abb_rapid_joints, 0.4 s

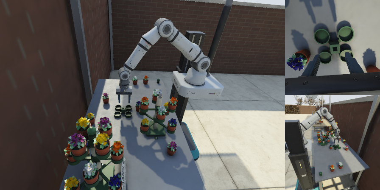R joints 78 50 96 0 34 -77, 177 -555 850, 0 1 -100, -2 -100 -1, 60. Torso joints 561. Base. Camera 1070 -534 1506, -83 10 -55, 8 99 7
MoveAbsJ [78.1,50.0,96.1,0.3,34.3,-77.2], vmax, fine, tool0;
g_MoveTo 60.4;
Set_torso [561.4];
Set_base [0.0,0.0,0.0];

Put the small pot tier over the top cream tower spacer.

MoveAbsJ [78.5,51.9,94.8,-0.1,33.1,-77.8], vmax, fine, tool0;
Set_base [-0.2,0.0,0.0];
